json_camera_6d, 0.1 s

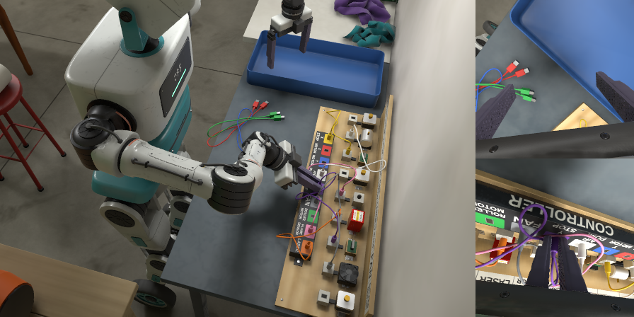R 233 78 1278, 71 43 55, 2 -80 60, 12. L 165 -343 1441, 0 60 80, 82 -46 34, 128. Base. Camera 1124, 1 -60 -80
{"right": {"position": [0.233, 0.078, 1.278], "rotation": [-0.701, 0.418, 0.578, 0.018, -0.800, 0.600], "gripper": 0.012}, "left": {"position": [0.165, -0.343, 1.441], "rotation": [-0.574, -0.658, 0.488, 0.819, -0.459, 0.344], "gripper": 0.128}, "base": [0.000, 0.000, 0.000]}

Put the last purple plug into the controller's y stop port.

{"right": {"position": [0.226, 0.089, 1.293], "rotation": [-0.731, 0.399, 0.553, 0.016, -0.801, 0.599], "gripper": 0.000}, "left": {"position": [0.166, -0.343, 1.441], "rotation": [-0.574, -0.659, 0.487, 0.819, -0.459, 0.345], "gripper": 0.128}, "base": [0.000, 0.000, 0.000]}
